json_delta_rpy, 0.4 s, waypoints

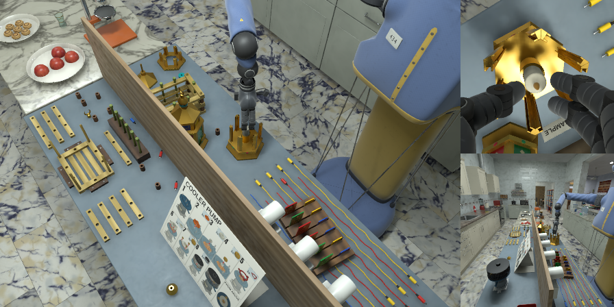R 600 -266 969, 6 12 -99, 45 88 14, 26, tips 0 -25 177, 15 24 178, -15 24 178. Base. Camera 1185 537 2202, -30 -47 -83, -85 53 0

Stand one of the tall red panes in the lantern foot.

{"arm": {"position": {"x": 8.3, "y": 59.8, "z": 36.1}, "rotation": {"roll": -0.4, "pitch": 0.5, "yaw": 2.6}, "grip": 0.10, "thumb": {"thumb_x": 0.0, "thumb_y": 6.5, "thumb_z": -0.7}, "index": {"index_x": 0.0, "index_y": -3.7, "index_z": -0.5}, "middle": {"middle_x": 0.0, "middle_y": -3.7, "middle_z": -0.5}}, "base": {"forward": 0.1, "left": 0.1, "turn_left": 0.1}}
